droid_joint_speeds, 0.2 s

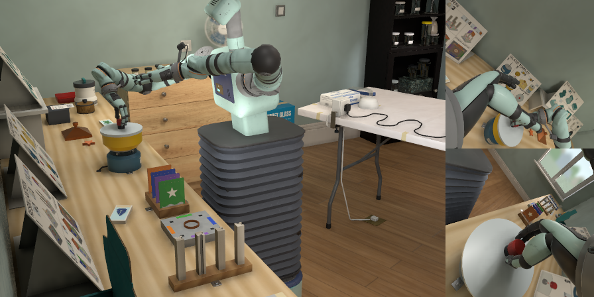R joints 63 40 -33 88 131 -110 -16, 496 -105 192, 0 0 -100, -22 98 0, 37, tips 13 15 104, 18 64 106, 3 64 105. L joints -63 128 84 137 -163 36 6, 432 83 413, 28 -96 -5, -90 -28 33, 81, tips 13 10 103, 18 -89 104, 3 -89 105. Torso joints 249. Base. Camera 923 1859 783, -38 -86 -34, -91 41 -2

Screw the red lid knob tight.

[0.55, -0.29, -0.46, -0.96, 1.30, -1.29, -1.13, 0.59, -0.004, 0.014, 0.000, -0.001, -0.022, 0.000, 0.000, -0.014, 0.000, 0.00, 0.00, 0.00, 0.00, -0.01, 0.01, 0.00, 0.00, 0.000, 0.000, 0.000, 0.000, 0.000, 0.000, 0.000, 0.000, 0.000, 0.001, 0.000, 0.000, 0.00]
